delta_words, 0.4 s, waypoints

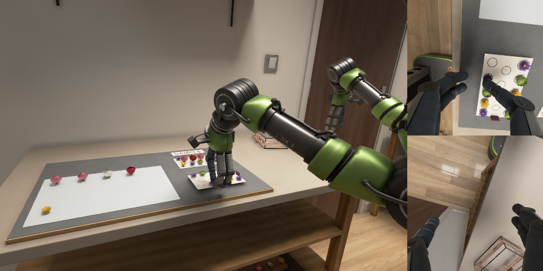R 557 214 953, 0 100 -1, -70 0 -71, 123, tips 0 -71 145, 12 70 146, -12 70 146. L 47 286 575, 1 100 0, -39 0 92, 24, tips 0 21 145, 12 -20 147, -12 -21 147. Base. Camera 337, 1 28 96, 100 -4 0

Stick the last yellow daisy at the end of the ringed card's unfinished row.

R right 0 open 1t500500500i500501500m500501500 L left 5 up 11 near 1 open 1t500500500i500501500m500501499 B500500500
